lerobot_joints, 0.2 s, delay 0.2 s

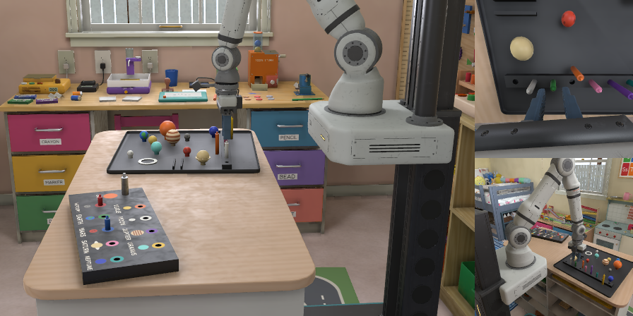R joints 24 33 134 0 13 -26, 399 -150 81, 0 0 -100, 4 -100 0, 27. Torso joints 568. Base. Camera 527 1598 553, -9 -95 -30, -100 9 1
{"j1.pos": 23.9, "j2.pos": 33.3, "j3.pos": 133.8, "j4.pos": 0.1, "j5.pos": 12.9, "j6.pos": -26.1, "grip.pos": 25, "t1.pos": 568.4, "forward.pos": 0.0, "left.pos": 0.0, "turn_left.pos": 0.0}

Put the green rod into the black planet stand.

{"j1.pos": 23.6, "j2.pos": 34.5, "j3.pos": 133.6, "j4.pos": -0.3, "j5.pos": 11.9, "j6.pos": -25.4, "grip.pos": 25, "t1.pos": 568.3, "forward.pos": -0.1, "left.pos": 0.0, "turn_left.pos": 0.0}
